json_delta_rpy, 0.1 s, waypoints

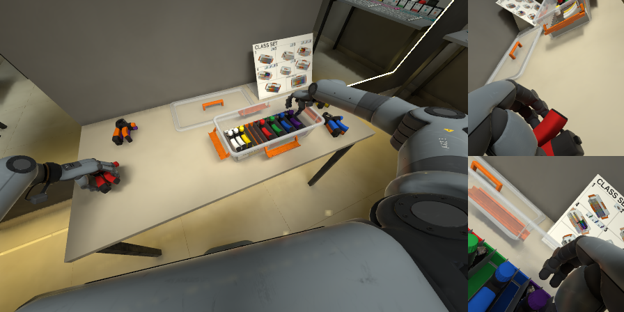R 701 -444 113, 11 4 -99, 95 28 12, 45, tips 17 15 123, 26 76 124, 6 77 124, -13 40 63. L 471 406 108, -3 -7 -100, -66 75 -4, 53, tips 16 -10 124, 27 -82 125, 6 -78 125, -13 -42 57. Base. Camera 120 -14 661, 55 -11 -83, -20 -98 0

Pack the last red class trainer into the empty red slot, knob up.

{"right": {"position": {"x": -9.2, "y": 47.2, "z": 64.4}, "rotation": {"roll": 7.3, "pitch": 5.1, "yaw": -3.6}, "thumb": {"thumb_x": 0.0, "thumb_y": 1.1, "thumb_z": 0.4}, "index": {"index_x": -0.2, "index_y": 1.0, "index_z": -0.1}, "middle": {"middle_x": 0.0, "middle_y": 1.4, "middle_z": -0.2}, "ring": {"ring_x": -0.1, "ring_y": 0.3, "ring_z": 2.9}}, "left": {"position": {"x": 24.4, "y": -95.6, "z": 27.2}, "rotation": {"roll": -8.7, "pitch": 2.9, "yaw": -6.0}, "grip": 0.40, "thumb": {"thumb_x": 2.9, "thumb_y": -32.8, "thumb_z": -6.1}, "index": {"index_x": -1.0, "index_y": 15.2, "index_z": -2.0}, "middle": {"middle_x": 0.0, "middle_y": 17.3, "middle_z": -5.2}, "ring": {"ring_x": 0.2, "ring_y": 0.8, "ring_z": 0.4}}, "base": {"forward": 0.0, "left": 0.1, "turn_left": 0.0}}
